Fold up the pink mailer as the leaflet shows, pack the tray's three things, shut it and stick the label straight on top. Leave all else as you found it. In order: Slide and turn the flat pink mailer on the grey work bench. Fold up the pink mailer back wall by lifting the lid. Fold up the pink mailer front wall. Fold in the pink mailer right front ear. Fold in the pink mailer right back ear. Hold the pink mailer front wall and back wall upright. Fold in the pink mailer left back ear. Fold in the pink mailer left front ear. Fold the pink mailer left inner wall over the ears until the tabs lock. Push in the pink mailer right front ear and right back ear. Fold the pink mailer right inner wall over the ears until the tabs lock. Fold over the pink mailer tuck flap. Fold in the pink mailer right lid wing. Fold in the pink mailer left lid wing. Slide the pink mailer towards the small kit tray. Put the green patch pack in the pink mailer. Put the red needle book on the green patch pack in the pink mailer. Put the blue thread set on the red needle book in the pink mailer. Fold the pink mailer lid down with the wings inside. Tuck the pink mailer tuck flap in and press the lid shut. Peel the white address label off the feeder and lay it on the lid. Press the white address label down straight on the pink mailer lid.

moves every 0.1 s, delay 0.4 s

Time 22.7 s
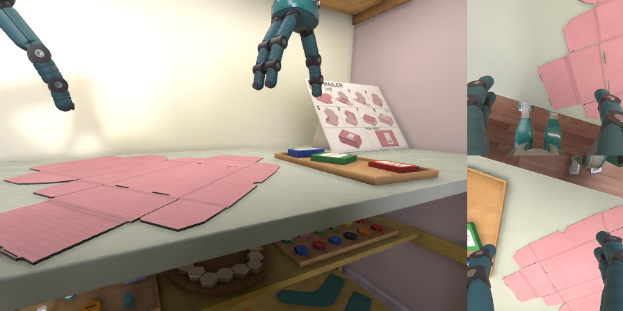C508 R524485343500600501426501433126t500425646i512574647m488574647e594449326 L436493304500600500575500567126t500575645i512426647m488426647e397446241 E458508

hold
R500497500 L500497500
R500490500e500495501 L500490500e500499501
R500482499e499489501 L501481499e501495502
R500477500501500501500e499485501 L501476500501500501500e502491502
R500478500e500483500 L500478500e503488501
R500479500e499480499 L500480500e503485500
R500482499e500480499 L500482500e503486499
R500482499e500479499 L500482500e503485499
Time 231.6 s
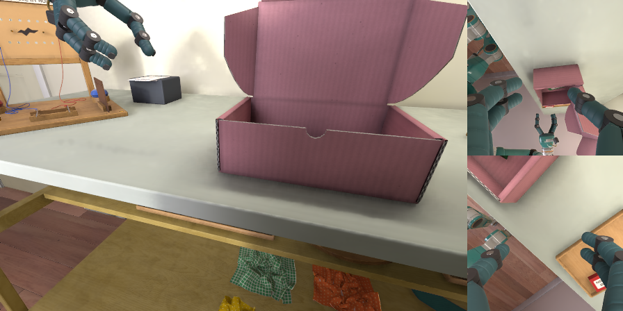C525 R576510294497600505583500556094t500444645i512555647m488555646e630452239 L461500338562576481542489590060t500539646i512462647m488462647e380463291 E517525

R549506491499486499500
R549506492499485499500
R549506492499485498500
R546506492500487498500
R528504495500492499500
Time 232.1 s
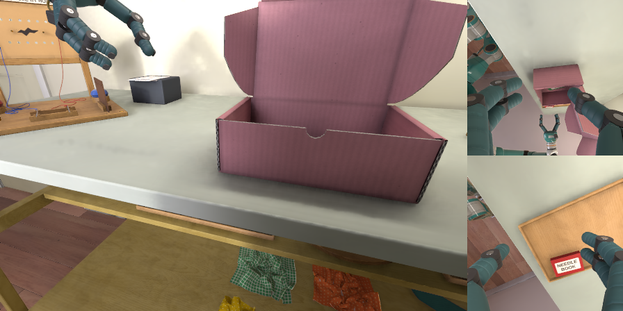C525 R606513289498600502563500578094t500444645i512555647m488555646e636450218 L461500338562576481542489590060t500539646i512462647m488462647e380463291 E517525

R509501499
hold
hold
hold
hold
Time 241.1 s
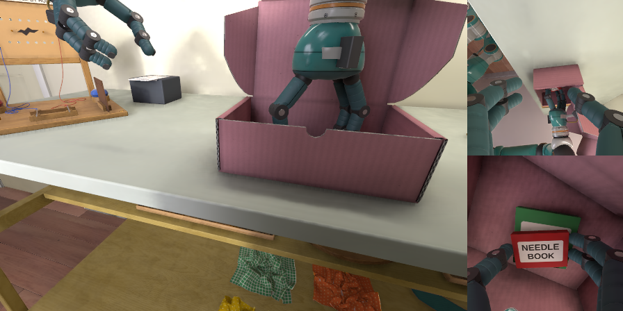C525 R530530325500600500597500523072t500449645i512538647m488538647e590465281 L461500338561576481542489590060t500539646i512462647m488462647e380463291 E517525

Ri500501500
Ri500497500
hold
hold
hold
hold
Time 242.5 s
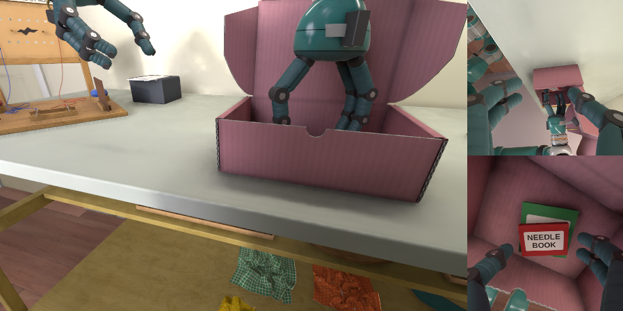C525 R529522322500600501597500523083t500449645i512550647m488549647e591461281 L461500338562576481542489590060t500539646i512462647m488462647e380463291 E517525

R540494471503506501500t500492500
R545497476503506501500
R548498481504506500500e538493456
R549498485504506500500e533491454
R548498489504506500500
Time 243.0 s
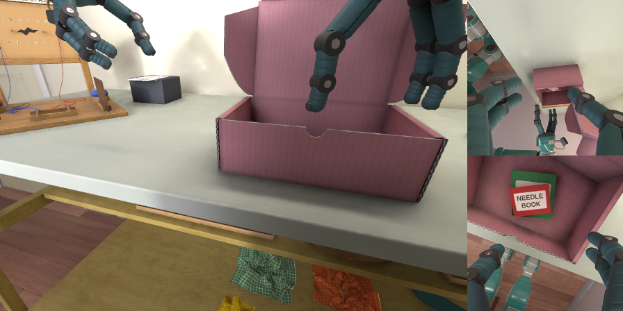C525 R539510308499600506599500516112t500435646i512565647m488565647e606454271 L461500338562576481542489590060t500539646i512462647m488462647e380463291 E517525

R548499497503507500500t500501500
R548498506504507500500
R548498513504506500500
R548499518504506499500
R548499520504506499500
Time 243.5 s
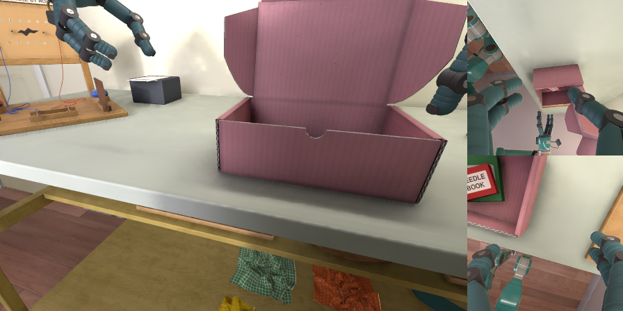C525 R566509298499599514600500504119t500431646i512567647m488567647e626451246 L461500338562576481542489590060t500539646i512462647m488462647e380463291 E517525

R547499521504506499500
R546501522504507499500
R543503525505507499500e500500499
R540506530505506499500
R537507534505506499500
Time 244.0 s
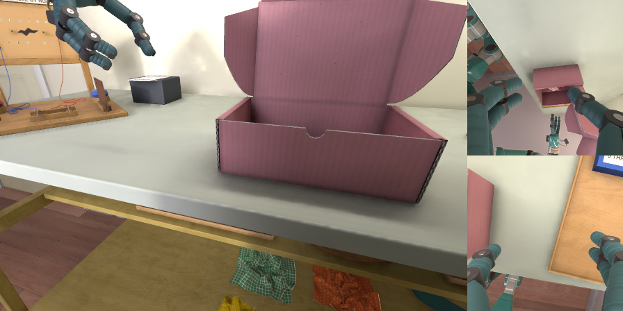C525 R592508305502598521600500492117t500432646i512567647m488567647e633451231 L461500338562576481542489590060t500539646i512462647m488462647e380463291 E517525

R535509536505507499500
R533510537505507498500
R533510538504506498500
R530510536504506499500
R518506522503504499500
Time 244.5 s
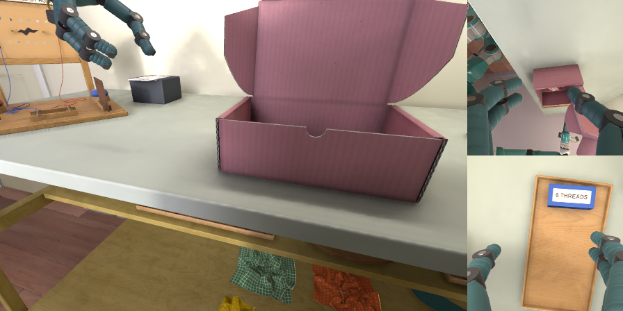C525 R616510321505596528598500480117t500432646i512567647m488567647e633453233 L461500338561576481542489590060t500539646i512462647m488462647e380463291 E517525

hold
R500499501
hold
hold
R499513497t500501500
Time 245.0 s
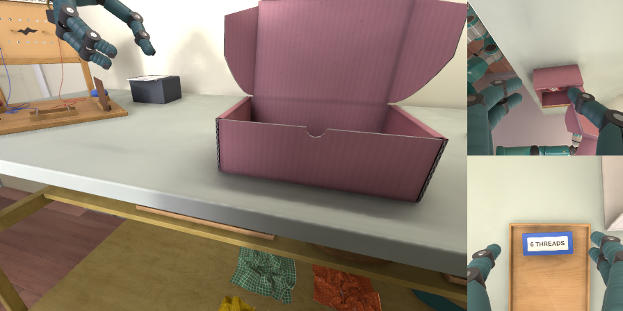C525 R632515339510594533595500469117t500432646i512567647m488567647e628459245 L461500338561577481542489590060t500539646i512462647m488462647e380463290 E517525

R498525494t500504501i500497501m500498501
R499527495t500502500i500498500m500498500
R500523497t500503500
R499520499t500505501i500496501m500496501
R499517500t500499499i500500499m500500499
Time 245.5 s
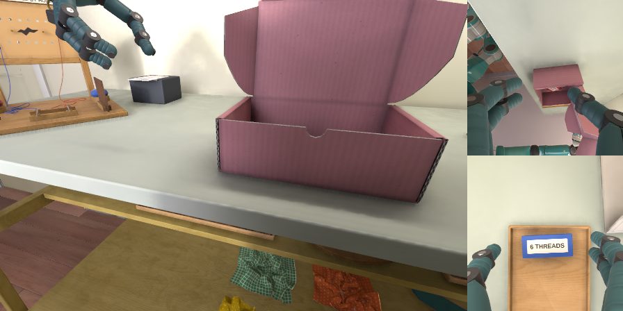C525 R632517339511593534595500469117t500432646i512567647m488567647e629460244 L461500338562576481542489590060t500539646i512462647m488462647e380463291 E517525

R500515500t500501500i500498500m500499500
R500515499t500497499i500502499m500502499
R500509499
hold
R501504500500500500500
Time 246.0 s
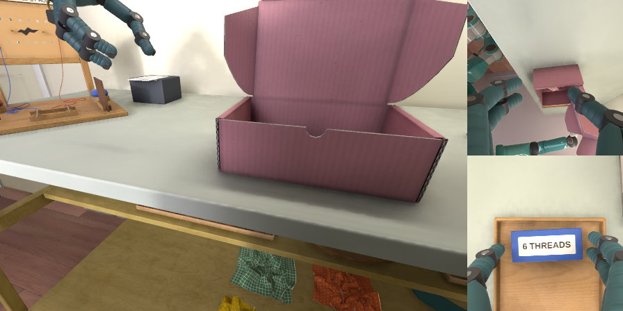C525 R632529337511593534595500469109t500437647i512563647m488563648e629465244 L461500338561576481542489590060t500539646i512462646m488462647e380463291 E517525

hold
hold
R500502500
R501500500t500505500i500496500m500496500e500496499
R501499499t500506500i500495500m500495500
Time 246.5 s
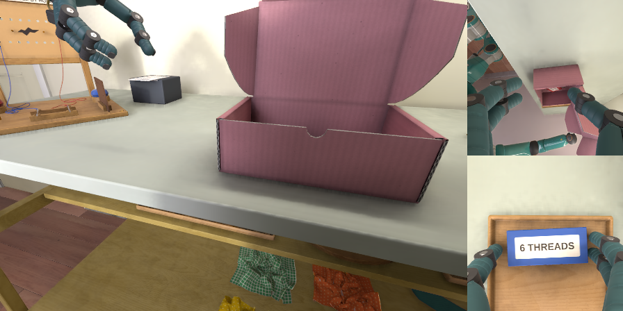C525 R632532337512593534595499469113t500434646i512565647m488565646e629466244 L461500338562576481542489590060t500539646i512462647m488462647e380463291 E517525

Ri500495500m500495500
R499500500i500495500m500495500
Ri500495500m500494500
Rt500501500i500495500m500494500
Rt500502500i500495500m500494500
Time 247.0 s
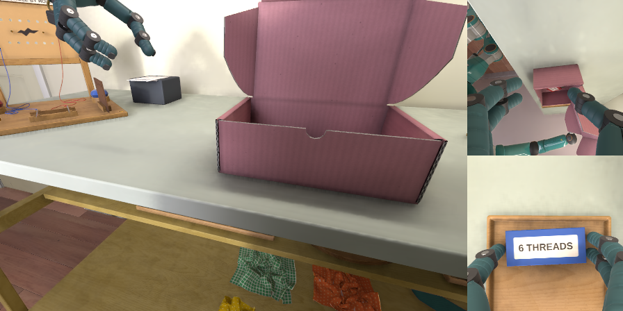C525 R632532337512593534595499469105t500439646i512561647m488561646e629465244 L461500338561576481542489590060t500539646i512462647m488462647e380463290 E517525

Rt500503500i500494500m500494500
Rt500502500i500494500m500494500
Rt500501500i500499500m500498500
Rt500505501i500497501m500497501
Rt500509501i500495501m500495501
Rt500511501i500493501m500493501
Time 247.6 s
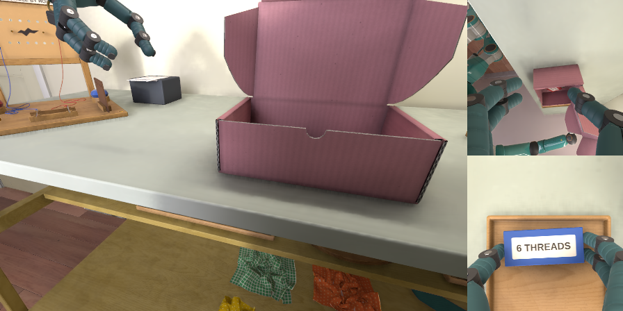C525 R632532337511593534595500469096t500441646i512554646m488555646e629465244 L461500338561576481542489590060t500539646i512462647m488462647e380463291 E517525

Rt500509501m500492501
Rt500510500i500491500m500490500
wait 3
R500486500
R500471500
R500465500
R500468500
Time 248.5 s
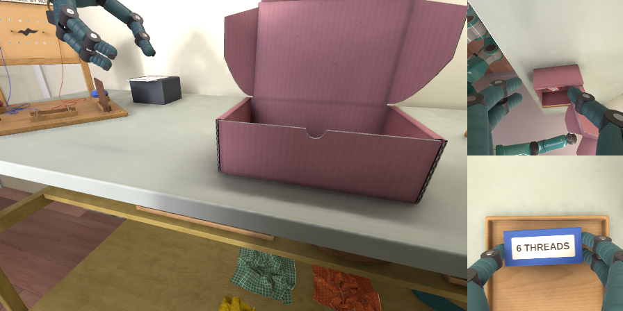C525 R632532337512593534595499469092t500443645i512552647m488552646e629465244 L461500338561576481542489590060t500539646i512462647m488462647e380463291 E517525

R500480501
hold
hold
hold
R486493484
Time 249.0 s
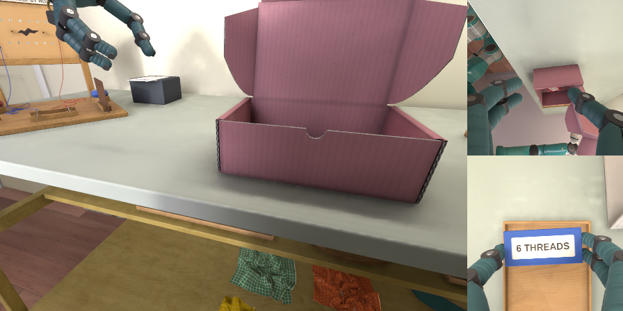C525 R632518337511593535595500469092t500443645i512552647m488552646e629460243 L461500338561576481542489590060t500539646i512462647m488462647e380463291 E517525

R471487468
R465484461
R464485462
R463487465
R462489467
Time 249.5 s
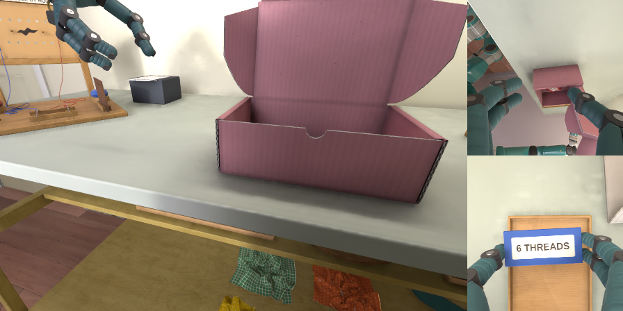C525 R627515332512593534595499469092t500443645i512552647m488552646e630458240 L461500338561576481542489590060t500539646i512462647m488462647e380463290 E517525

R458492470
R455496474e499493499
R453499478e497495508
R451501480e496498515
R451501481e494502522
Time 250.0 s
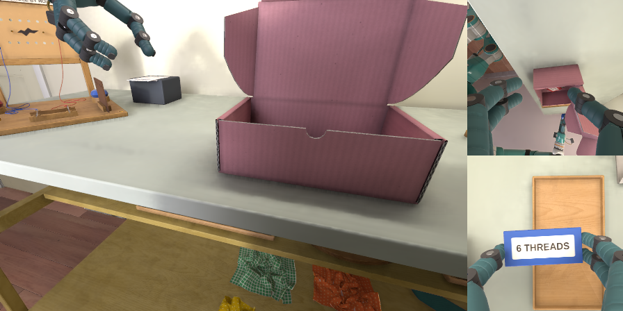C525 R607508313512593535595499469092t500443645i512552647m488552646e634452227 L461500338562576481542489590060t500539646i512462647m488462647e380463290 E517525

R451502482e491503528
R451502488
R451502495
R450502505
R451502512
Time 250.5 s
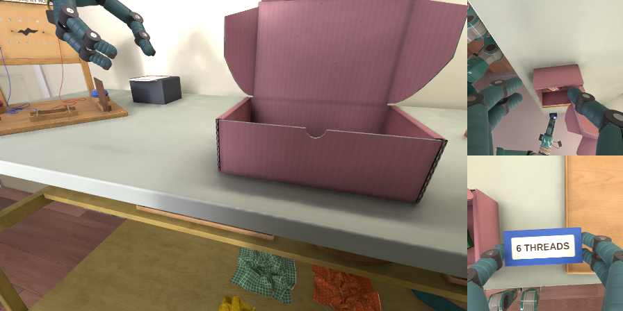C525 R581508301512593535595500469092t500443645i512552647m488552646e632450232 L461500338561576481542489590060t500539646i512462647m488462647e380463291 E517525

R451502517e461502549
R452503519
R457504523
R463505526
R468505530
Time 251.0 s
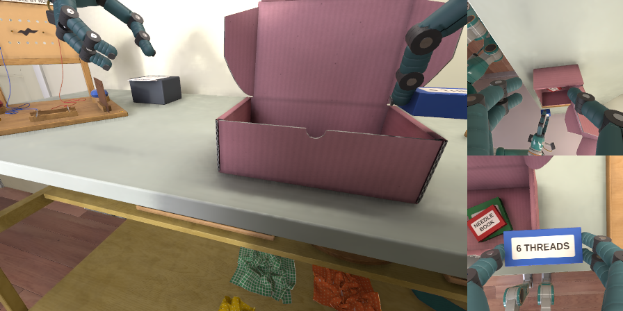C525 R553509302511593534595500469092t500443645i512552647m488552646e620454257 L461500338561577481542489590060t500539646i512462647m488462647e380463291 E517525

R473508531
R484516525
R495523517
R500523508
R501520503
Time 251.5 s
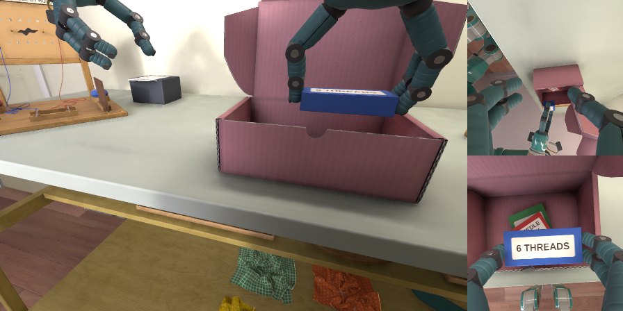C525 R530512318511593534595500469092t500443645i512552647m488552646e595457278 L461500338561577481542489590060t500539646i512462647m488462647e380463291 E517525

R501517502
R501516502
R501510501
R500503500
hold
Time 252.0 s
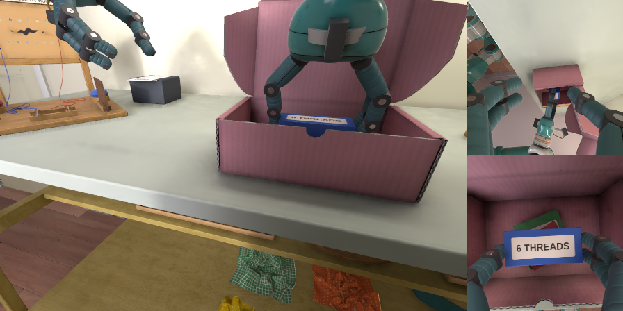C525 R529524323511593534595500469092t500443645i512552647m488552646e593464280 L461500338561576481542489590060t500539646i512462647m488462647e380463291 E517525

hold
Rt500505501i500497500m500496500
Rt500499500i500499500m500499500
Rt500498500i500501500m500501500
Rt500497500i500503500m500503500
Rt500497500i500504500m500504500
Rt500494500i500509500m500510500
Rt500496500
Rt500498500m500506500
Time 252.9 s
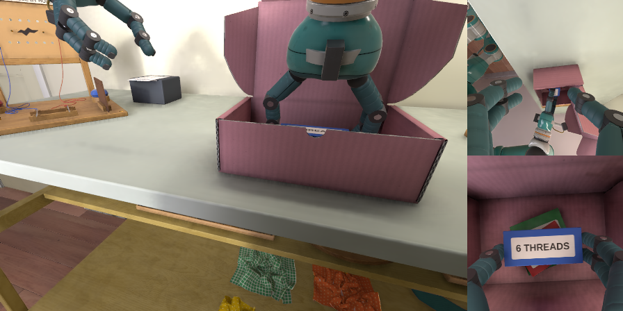C525 R529526323511593534595500469096t500440645i512554646m488554646e593465280 L461500338561576481542489590060t500539646i512462647m488462647e380463291 E517525

hold
Rt500501500
hold
hold
hold
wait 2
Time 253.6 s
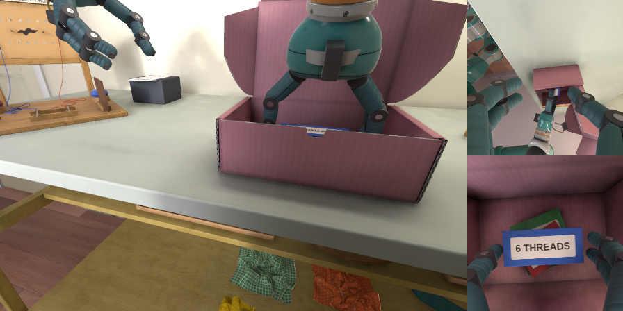C525 R529526323511593534595500469109t500436645i512562646m488563646e593465280 L461500338561576481542489590060t500539646i512462647m488462647e380463291 E517525

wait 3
R498484492
R496468485
R497463483499501501500
R501465485498501504500t500505500i500495500m500495500e508479494
R508468489497502508500t500513500i500488500m500487500
R514470492497504512500i500488500m500487500
R518472493496505515500i500488500m500487500
R520473494495505516500t500505500i500488500m500487500
